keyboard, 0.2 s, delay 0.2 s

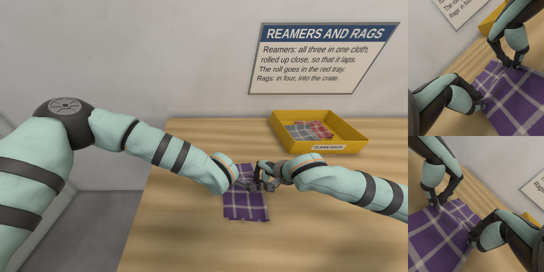R 182 443 294, -14 99 0, -14 -2 99, 0, tips 13 30 104, 18 41 105, 4 44 104. L 77 443 291, 13 99 -1, -13 1 -99, 0, tips 13 -30 105, 19 -41 105, 3 -43 102. Base. Head 0 30. Camera 489, 0 64 77, 100 0 0

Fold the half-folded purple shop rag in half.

R> r15 L> a1 r15
